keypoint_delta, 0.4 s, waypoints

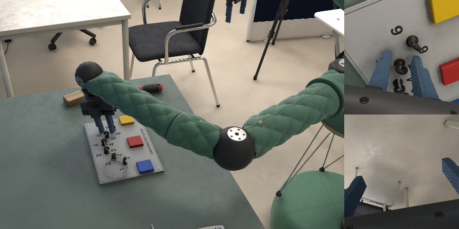R 299 733 1695, 0 100 0, -60 0 -80, 110. L -189 893 1088, 20 98 -5, 95 -21 -22, 28. Camera 1724, 2 60 80, 100 -4 0

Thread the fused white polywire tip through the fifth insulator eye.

R500500500 L500499500479505506523496496
